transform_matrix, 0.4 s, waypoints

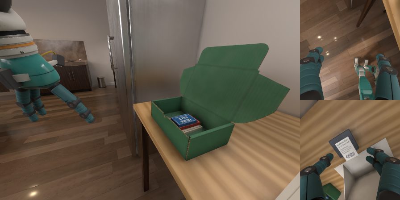R 293 -567 215, 1 -4 -100, -100 1 -1, 82, tips 0 -51 146, 12 49 147, -12 48 146. L 402 266 129, 23 0 -97, 1 -100 0, 126, tips 0 75 145, 12 -74 146, -12 -74 146. Base. Head 8 23. Camera 200 13 272, 91 13 -39, 14 -99 0
right matrix: -0.008 -1.000 0.006 0.293 -0.999 0.008 -0.038 -0.567 0.038 -0.007 -0.999 0.215; gripper: 0.082; thumb: 0.000 -0.051 0.146; index: 0.012 0.049 0.147; middle: -0.012 0.048 0.146
left matrix: 0.972 0.008 0.233 0.402 0.008 -1.000 0.001 0.266 0.233 0.001 -0.972 0.129; gripper: 0.126; thumb: 0.000 0.075 0.145; index: 0.012 -0.074 0.146; middle: -0.012 -0.074 0.146
base: 0.000 0.000 0.000
head: 0.139 0.401

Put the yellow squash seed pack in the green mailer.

right matrix: -0.009 -1.000 0.009 0.294 -0.999 0.009 -0.041 -0.567 0.041 -0.009 -0.999 0.215; index: 0.012 0.049 0.146; middle: -0.012 0.049 0.146
left matrix: 0.971 0.011 0.238 0.402 0.010 -1.000 0.007 0.266 0.238 -0.004 -0.971 0.129
base: -0.006 -0.004 -0.037
head: 0.137 0.401
